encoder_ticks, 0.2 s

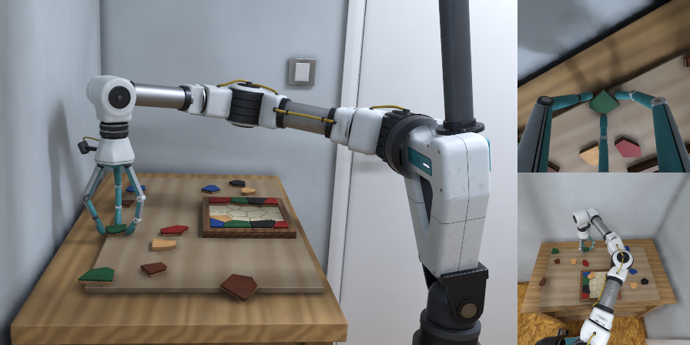R joints 107 32 -90 60 -87 96 -4, 713 -187 27, 0 0 -100, -85 -53 0, 51, tips 0 -32 200, 27 16 199, -28 16 200. Torso joints 214. Base. Camera 550 1040 476, -12 -96 -25, -99 11 4
3267,2415,1029,2733,1056,3145,2007,51,0,-32,200,27,16,199,-28,16,200,214,0,0,2048

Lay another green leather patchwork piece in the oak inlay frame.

3267,2415,1030,2733,1057,3145,2007,41,0,-27,200,23,14,199,-23,14,200,214,0,0,2048
